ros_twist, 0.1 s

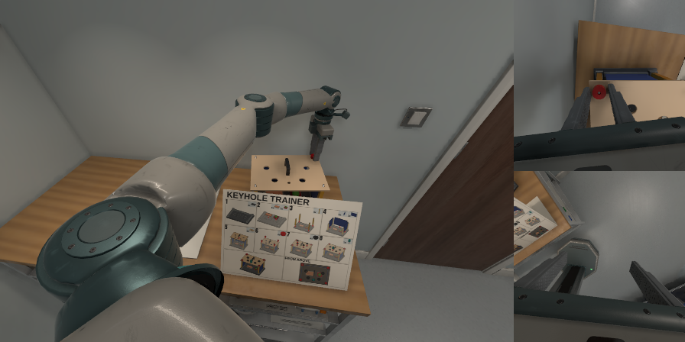R 467 -234 502, 0 0 -100, 0 -100 0, 128. L 788 419 186, 0 0 -100, -57 -82 0, 36. Base. Head 47 41. Camera 114 62 722, 51 56 -66, 74 -68 0

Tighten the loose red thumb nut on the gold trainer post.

right_twist: {linear: {x: 0.000, y: 0.000, z: 0.000}, angular: {x: 0.00, y: 0.00, z: 0.00}}
right_gripper: {position: 0.128}
left_twist: {linear: {x: 0.000, y: 0.000, z: 0.000}, angular: {x: 0.00, y: 0.00, z: 0.00}}
left_gripper: {position: 0.036}
cmd_vel: {linear: {x: 0.000, y: 0.000}, angular: {z: 0.00}}
head: {pan: 0.00, tilt: 0.00}
